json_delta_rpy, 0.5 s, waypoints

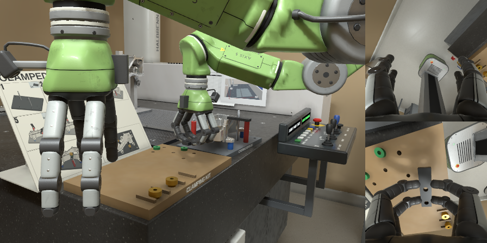R 481 -91 928, 1 1 -100, -94 34 0, 17, tips 19 -17 129, 18 16 130, -18 16 130, -18 -16 130. L 415 397 1025, 0 0 -100, 49 -87 0, 126, tips 18 74 147, 18 -74 147, -18 -74 147, -18 74 147. Base. Camera 174 664 1157, 40 -89 -20, -91 -42 2

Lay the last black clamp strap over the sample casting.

{"right": {"position": {"x": 40.9, "y": -136.8, "z": 48.9}, "rotation": {"roll": 0.0, "pitch": 0.4, "yaw": -35.9}, "grip": 0.02, "thumb": {"thumb_x": -0.2, "thumb_y": 7.3, "thumb_z": -4.0}, "index": {"index_x": 0.0, "index_y": -12.8, "index_z": -6.8}, "middle": {"middle_x": 0.0, "middle_y": -13.8, "middle_z": -6.9}, "ring": {"ring_x": 0.0, "ring_y": 14.1, "ring_z": -8.0}}, "left": {"position": {"x": 0.0, "y": 0.2, "z": 0.0}, "rotation": {"roll": 0.1, "pitch": 0.0, "yaw": 0.0}}, "base": {"forward": 0.0, "left": 0.1, "turn_left": 0.0}}
